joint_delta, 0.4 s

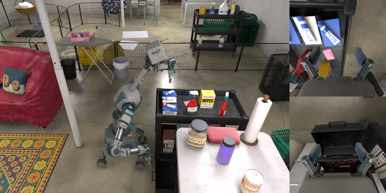R joints -5 58 -8 123 -148 61 -143, 351 -375 351, 23 0 -97, 0 100 0, 96. L joints 162 46 -96 95 123 -111 54, 514 238 936, 0 0 -100, 0 100 0, 96. Torso joints 36. Base. Camera 392 -1651 2086, -6 81 -59, 100 7 0

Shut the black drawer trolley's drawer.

R496422442392404387476500 L499500500500500500500500 B500500500
